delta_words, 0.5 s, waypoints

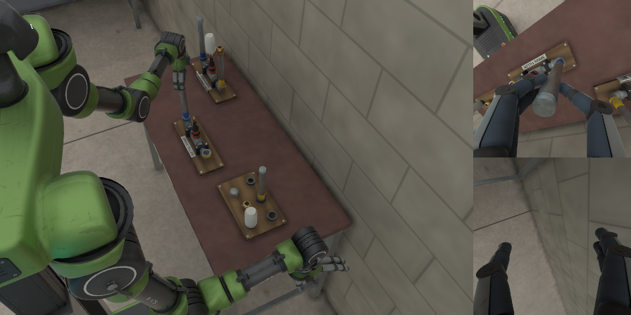R 233 1182 507, 54 83 14, 79 -56 24, 126, tips 0 -75 146, 12 74 147, -12 74 147. L -241 1142 1311, -3 99 -17, 13 17 98, 16, tips 0 17 144, 12 -15 146, -12 -16 146. Base. Camera 2129, -1 78 63, 100 1 0

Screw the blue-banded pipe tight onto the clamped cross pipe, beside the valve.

R right 0i500500500m500500500 L up 2 near 2 tipnear 1 ccw 26 tipright 1 open 9t500505500i500495500m500495500 B500500500
